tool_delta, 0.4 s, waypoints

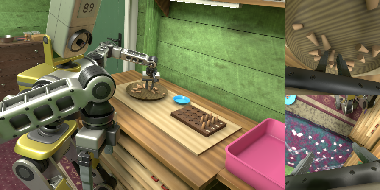R -79 382 399, 0 100 0, 23 0 97, 110. L 82 593 1352, -1 95 32, -100 0 -3, 25. Base. Camera 636, 3 43 90, 100 -6 0

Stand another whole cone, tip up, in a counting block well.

R500500500 L501500512
